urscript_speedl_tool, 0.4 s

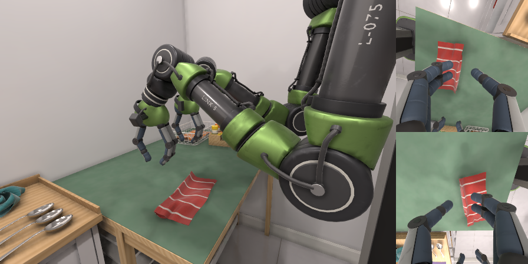R -42 179 629, 0 100 0, 90 0 -44, 33, tips 0 -26 146, 12 25 147, -12 24 146. L -118 179 456, 0 100 0, -95 0 31, 33, tips 0 26 145, 12 -25 146, -12 -24 147. Base. Camera 1127, -1 25 97, 100 4 0

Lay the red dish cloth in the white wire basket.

speedl(in_tool([-0.003, 0.000, 0.068, 0.00, 0.00, 0.04]), a=5) # right
rq_move(201) # right
set_thumb([0.000, 0.014, -0.001]) # right
set_index([0.000, -0.011, -0.001]) # right
set_middle([0.000, -0.009, 0.000]) # right
speedl(in_tool([0.006, -0.003, 0.067, 0.00, 0.00, 0.04]), a=5) # left
rq_move(205) # left
set_thumb([0.000, -0.010, 0.000]) # left
set_index([0.000, 0.010, 0.000]) # left
set_middle([0.000, 0.013, 0.000]) # left
set_base([0.000, 0.000, 0.000])
